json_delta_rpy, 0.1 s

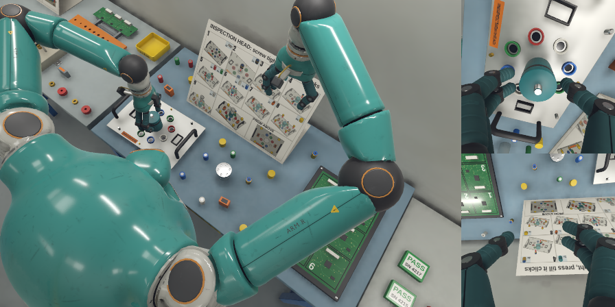R 472 -143 321, 0 0 -100, 0 100 0, 66, tips 0 -42 146, 12 41 147, -12 41 146. L 315 222 72, 0 1 -100, 95 32 0, 62, tips 0 40 146, 12 -40 147, -12 -39 147. Base. Camera 36 -278 897, 36 24 -90, 59 -81 2

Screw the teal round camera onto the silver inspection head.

{"left": {"position": {"x": -0.6, "y": 0.0, "z": -0.2}, "rotation": {"roll": -0.1, "pitch": 0.0, "yaw": 12.3}}}
